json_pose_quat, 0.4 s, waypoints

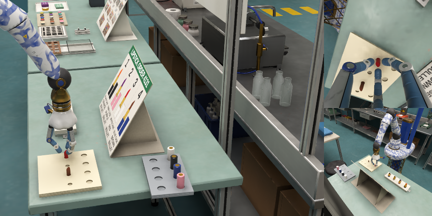R 446 6 48, -1 0 -100, 100 1 -1, 22, tips 0 -19 147, 17 10 147, -16 10 147. Base. Camera 418 -1474 883, 22 88 -43, 97 -24 0
{"arm": {"position": [0.446, 0.006, 0.048], "rotation": [0.003, -0.704, -0.710, 0.002], "gripper": 0.022, "thumb": [0.000, -0.019, 0.147], "index": [0.017, 0.010, 0.147], "middle": [-0.016, 0.010, 0.147]}, "base": [0.000, 0.000, 0.000]}

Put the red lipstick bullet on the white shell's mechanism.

{"arm": {"position": [0.446, 0.006, 0.037], "rotation": [0.002, -0.704, -0.710, 0.001], "middle": [-0.017, 0.010, 0.147]}}
